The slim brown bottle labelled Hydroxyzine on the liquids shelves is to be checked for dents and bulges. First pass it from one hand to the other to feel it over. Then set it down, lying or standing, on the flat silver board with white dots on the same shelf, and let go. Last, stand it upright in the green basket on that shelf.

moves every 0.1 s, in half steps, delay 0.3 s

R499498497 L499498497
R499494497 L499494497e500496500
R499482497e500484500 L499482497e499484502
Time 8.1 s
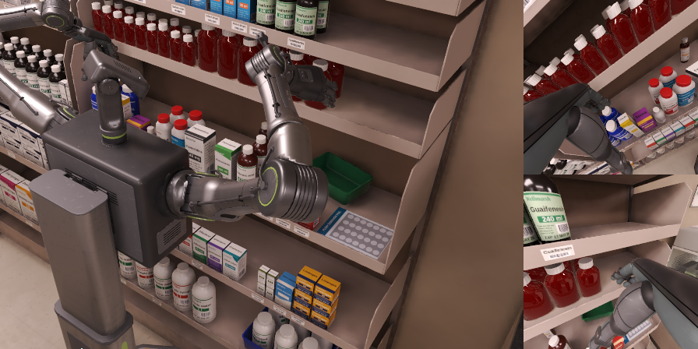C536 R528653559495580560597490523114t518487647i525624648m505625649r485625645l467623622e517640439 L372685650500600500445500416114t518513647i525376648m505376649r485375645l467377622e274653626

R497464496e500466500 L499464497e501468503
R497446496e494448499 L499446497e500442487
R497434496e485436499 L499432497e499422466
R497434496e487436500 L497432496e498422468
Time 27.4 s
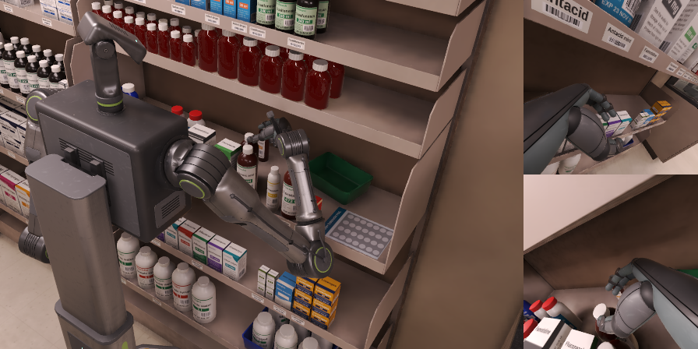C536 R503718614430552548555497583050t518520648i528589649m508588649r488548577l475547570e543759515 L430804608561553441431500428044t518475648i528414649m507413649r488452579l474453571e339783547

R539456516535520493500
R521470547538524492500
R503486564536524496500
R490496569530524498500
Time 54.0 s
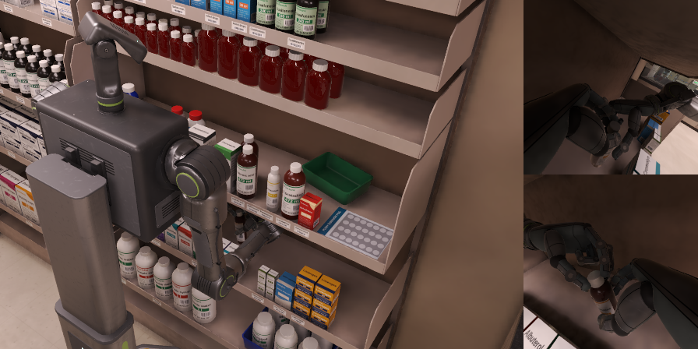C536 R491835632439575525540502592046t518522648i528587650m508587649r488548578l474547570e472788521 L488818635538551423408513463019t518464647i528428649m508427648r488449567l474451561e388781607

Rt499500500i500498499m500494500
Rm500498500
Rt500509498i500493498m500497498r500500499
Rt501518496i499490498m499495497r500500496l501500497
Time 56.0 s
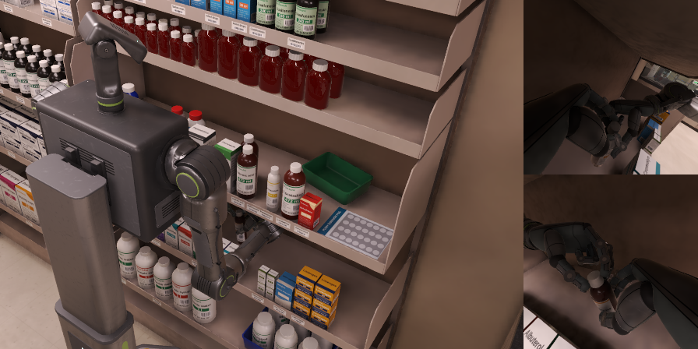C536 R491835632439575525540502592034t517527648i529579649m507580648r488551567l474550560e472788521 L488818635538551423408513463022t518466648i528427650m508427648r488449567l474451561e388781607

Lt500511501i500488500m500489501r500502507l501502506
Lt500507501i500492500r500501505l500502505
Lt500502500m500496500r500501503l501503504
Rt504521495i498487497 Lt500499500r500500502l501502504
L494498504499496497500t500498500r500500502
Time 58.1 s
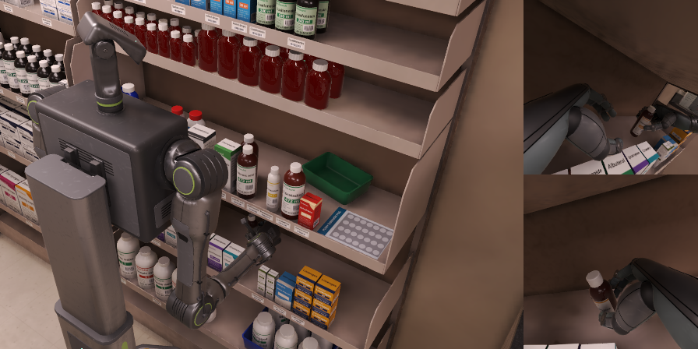C536 R504823613457567561576491564034t518527648i529579650m507579648r488551567l474550560e459788496 L448813634573544447435518426044t518475648i528414649m508413649r488452578l475454571e349789575

R530444392503550508500 L427472431494504521500
R530450389500550509500 L441476445495504518500
R530456388497550510500 L454480458497504514500
R530462388495550509500 L468486470497502510500
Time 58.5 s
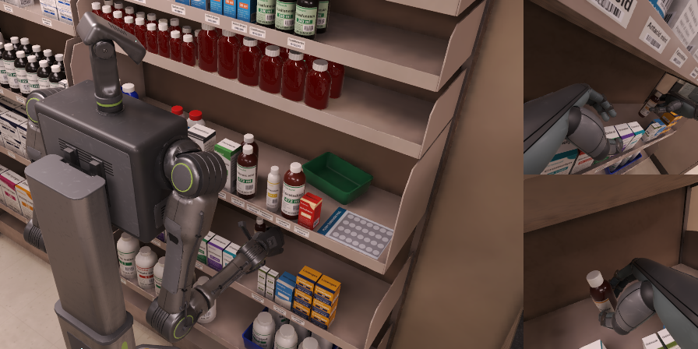C536 R510813597474563573591491540034t518527648i528579650m507579649r488551567l474550560e448784483 L432809621566552446433508426044t518475648i528414649m508413649r488452578l475454571e338786561

R532464388495550506500
R533466391495550506500
R534468394495552504500
R537468397494552504500 L500498500500502500500
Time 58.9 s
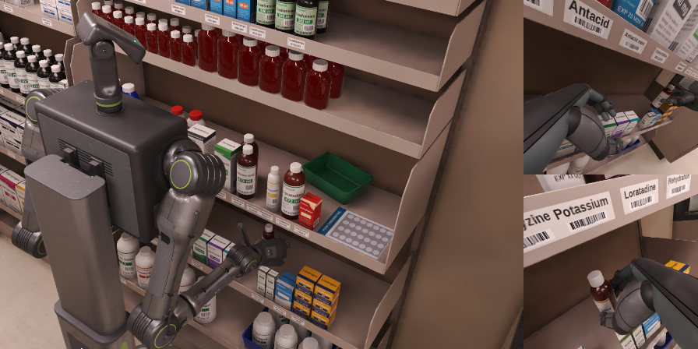C536 R516806579492563577599497513034t518527648i527579650m507579649r488551567l474550560e438779471 L425806614561556444432501427044t518475648i528414649m508413649r488452578l475454571e332783554

R538468403495552502500
R540466408494552499500
R544466414495552497500
R545462420496552495500
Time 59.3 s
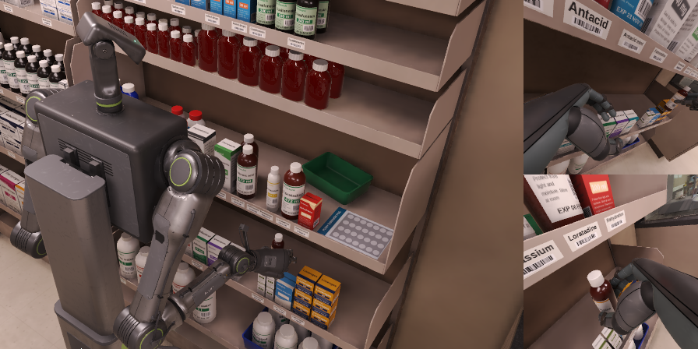C536 R523801561512565575599500484034t518527648i527579650m507579649r488551567l474550560e431774464 L424806613561556443432500427044t518475648i528414649m508413649r488452578l475454571e331783553

R549460426496552494500
R551456432497552489500
R552454437495552488500
R552450441496552487500
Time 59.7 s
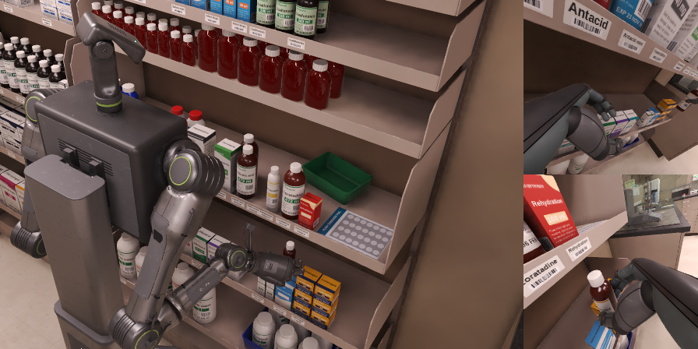C536 R531795547533567567590499457034t518527648i527579650m507579649r488551567l474550560e429772461 L424806613560556443431500427044t518475648i528414649m508413649r488452578l475454571e331783553

R552446446497550485500
R553442449496550482500
R553440453495550479500
R554434456495548479500
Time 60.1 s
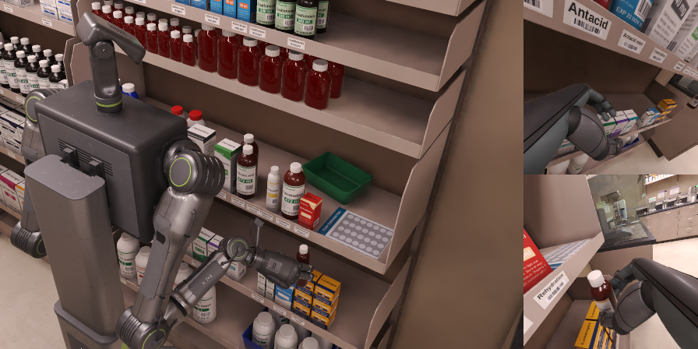C536 R540787536554565553574493433034t518527648i527579650m507579649r488551567l474550560e433774464 L424806613560556443431500427044t518475648i528414649m508413649r488452578l475454571e331783553

R552428459494548477500t502521495 L498500499
R553418462494546477500
R556408466493546474500
R557396471494542472500
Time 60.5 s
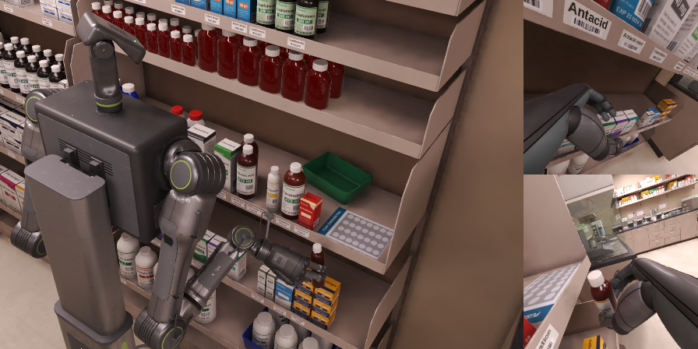C536 R550777527573559535553484416034t518527648i527579650m507579649r488551567l474550560e443779469 L424806613560556443431500427044t518475648i528414649m508413649r488452578l475454571e331783553

R561388477492538471500
R564386490494530472500
R566390502497520476500
R570402522500506482500
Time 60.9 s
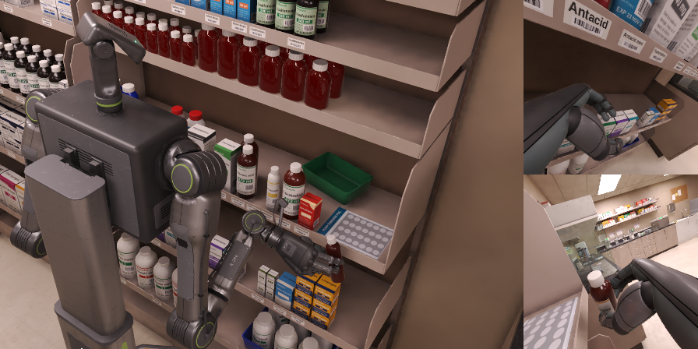C536 R560761520587548514528475407034t518527648i527579650m507579649r488551567l474550560e462784475 L424806613560556443431500427044t518475648i528414649m508413649r488452578l475454571e331783553

R572420539505492491500
R573442555506478501500
R572464566507466508500
R565480571507458513500
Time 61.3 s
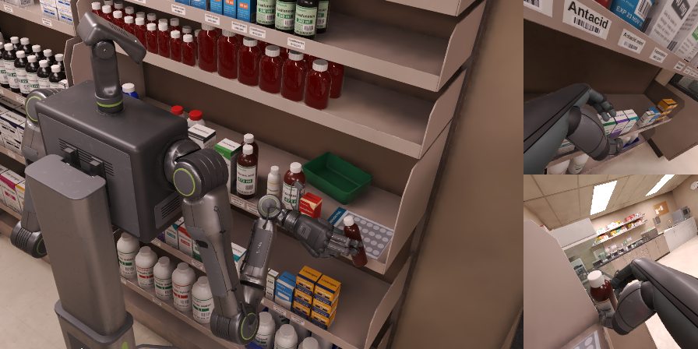C536 R572744521593537505516471406034t518527648i527579649m507579649r488551567l474550560e491783479 L425806613560556443431500427044t518475648i528414649m508413649r488452578l475454571e331783553

R557492569507456517500
R542498567507454522500
R533502562504454522500
R522506558502454523500
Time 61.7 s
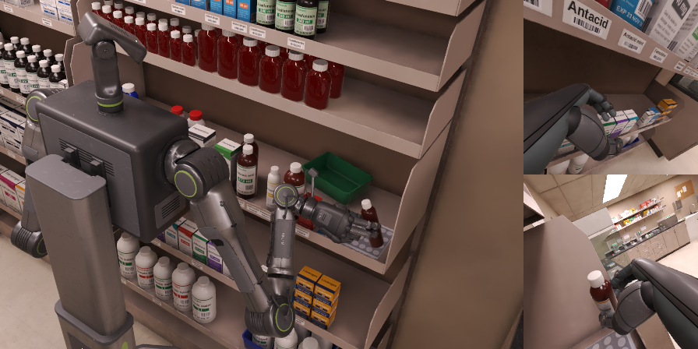C536 R584738533589540523534476409034t518527648i527579649m507579649r488551567l474550560e513774478 L425806613560556443431500427044t518475648i528414649m508413649r488452578l475454571e331783553

R515510555500454522500
R507512548500452522500
R503516542497452523500
R499518533495454522500
